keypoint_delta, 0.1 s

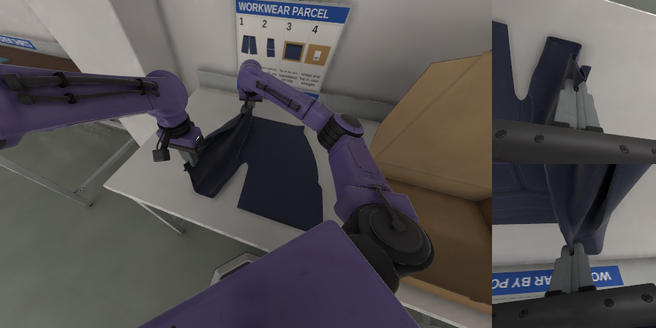R 27 452 663, 7 86 50, -99 0 12, 4. L -161 391 293, 0 100 0, -96 0 29, 4. Base. Head -26 54. Camera 542, 0 81 58, 100 0 0

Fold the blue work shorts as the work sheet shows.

R520484493505501500496501501 L543463485505500497497500500 B500500500
